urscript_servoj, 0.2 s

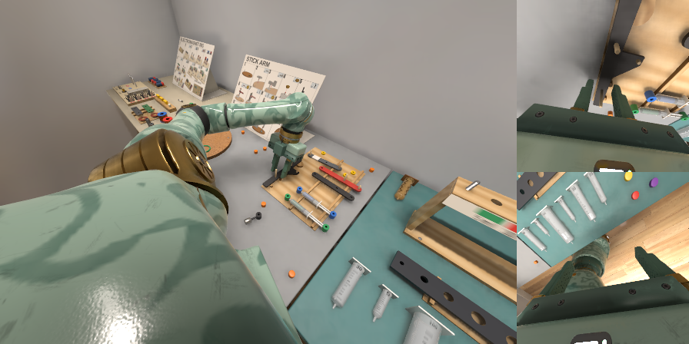R joints 126 58 -75 134 -106 132 -146, 347 -222 256, 0 0 -100, 0 -100 0, 110. L joints 35 73 -21 109 136 -134 -85, 394 425 34, -25 -10 -96, 33 -94 1, 34. Torso joints 205. Base. Head 66 46. Camera 160 74 459, 28 64 -72, 91 -41 0
servoj([2.1967, 1.0106, -1.3128, 2.3436, -1.8522, 2.2991, -2.5498]) # right
rq_move(0) # right
servoj([0.6078, 1.2686, -0.3617, 1.8942, 2.3756, -2.3474, -1.4812]) # left
rq_move(176) # left
set_torso([0.205])
set_base([0.000, 0.000, 0.0000])
set_head([1.1512, 0.7999])

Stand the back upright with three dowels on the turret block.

servoj([0.5886, 1.2576, -0.3530, 1.8910, 2.3488, -2.3356, -1.4941]) # left
